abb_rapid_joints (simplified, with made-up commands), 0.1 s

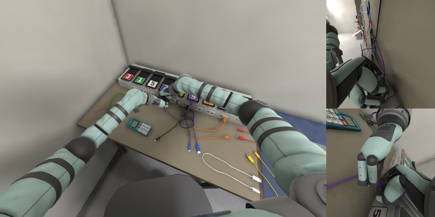R joints 61 39 -57 76 85 -55 -5, 592 -100 778, 7 -5 -100, 51 86 -1, 4, tips 14 28 90, 15 51 91, 6 38 53. L joints 53 11 -37 66 88 -58 -92, 572 -88 788, 62 -36 -70, 51 86 0, 3, tips 14 -28 91, 15 -50 92, 6 -36 62. Torso joints 218. Base. Head -9 46. Camera 154 -13 1330, 57 -10 -82, -15 -99 2
T_ROB_R: MoveAbsJ [60.9,38.7,-56.9,75.7,85.1,-54.9,-4.6], v10, fine, tool0;
T_ROB_R: g_MoveTo 3.6;
T_ROB_R: Set_thumb [14.3,28.2,90.1];
T_ROB_R: Set_index [15.0,50.9,91.0];
T_ROB_R: Set_middle [5.6,37.9,52.7];
T_ROB_L: MoveAbsJ [52.7,10.9,-37.2,65.9,88.0,-57.7,-92.3], v10, fine, tool0;
T_ROB_L: g_MoveTo 2.9;
T_ROB_L: Set_thumb [14.5,-28.0,90.9];
T_ROB_L: Set_index [15.0,-50.4,91.7];
T_ROB_L: Set_middle [5.6,-36.5,62.3];
Set_torso [217.5];
Set_base [0.0,0.0,0.0];
Set_head [-8.5,45.7];

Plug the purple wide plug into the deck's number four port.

T_ROB_R: MoveAbsJ [60.9,38.7,-56.8,75.7,85.1,-55.0,-4.5], v10, fine, tool0;
T_ROB_R: g_MoveTo 0.0;
T_ROB_R: Set_thumb [16.4,41.1,84.1];
T_ROB_R: Set_index [17.0,38.9,84.0];
T_ROB_R: Set_middle [5.7,37.5,53.5];
T_ROB_L: MoveAbsJ [53.3,9.6,-36.9,62.8,88.5,-56.9,-94.8], v150, fine, tool0;
T_ROB_L: g_MoveTo 6.6;
T_ROB_L: Set_thumb [14.4,-24.8,89.4];
T_ROB_L: Set_index [15.5,-47.0,89.7];
T_ROB_L: Set_middle [5.6,-36.5,61.4];
